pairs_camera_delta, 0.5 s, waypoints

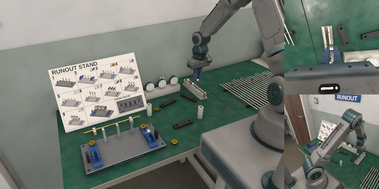R 296 -88 1127, 5 83 56, -92 26 -29, 11. Base. Camera 668, -6 -83 -55

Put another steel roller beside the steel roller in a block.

position x=-113 y=+83 z=-134 rotation rx=-0.5 ry=+0.1 rz=-0.1 grip=-11 | base forward=+0 left=+0 turn_left=+0.0
